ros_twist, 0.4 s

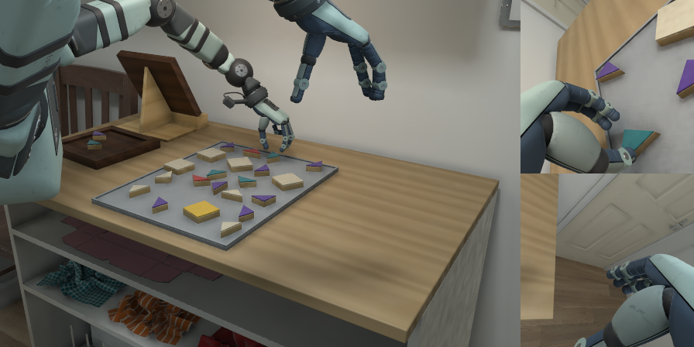R 480 -251 337, 0 0 -100, 100 0 0, 81, tips 13 -10 103, 18 89 104, 3 90 105, -11 90 102. L 610 354 48, 0 0 -100, -82 57 0, 30, tips 12 -18 104, 20 -61 106, 5 -61 106, -8 -34 56. Base. Camera 196 -854 499, 28 88 -38, 96 -30 0

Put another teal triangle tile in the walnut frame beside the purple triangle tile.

right_twist: {linear: {x: 0.000, y: 0.000, z: 0.000}, angular: {x: 0.00, y: 0.00, z: 0.00}}
right_gripper: {position: 0.081}
right_thumb: {thumb_x: 0.000, thumb_y: 0.000, thumb_z: 0.000}
right_index: {index_x: 0.000, index_y: 0.000, index_z: 0.000}
right_middle: {middle_x: 0.000, middle_y: 0.000, middle_z: 0.000}
right_ring: {ring_x: 0.000, ring_y: 0.000, ring_z: 0.000}
left_twist: {linear: {x: 0.000, y: 0.000, z: -0.042}, angular: {x: 0.00, y: 0.00, z: 0.00}}
left_gripper: {position: 0.024}
left_thumb: {thumb_x: 0.000, thumb_y: -0.009, thumb_z: -0.003}
left_index: {index_x: 0.000, index_y: 0.007, index_z: -0.001}
left_middle: {middle_x: 0.000, middle_y: 0.006, middle_z: -0.001}
left_ring: {ring_x: 0.000, ring_y: 0.000, ring_z: -0.003}
cmd_vel: {linear: {x: 0.000, y: 0.000}, angular: {z: 0.000}}
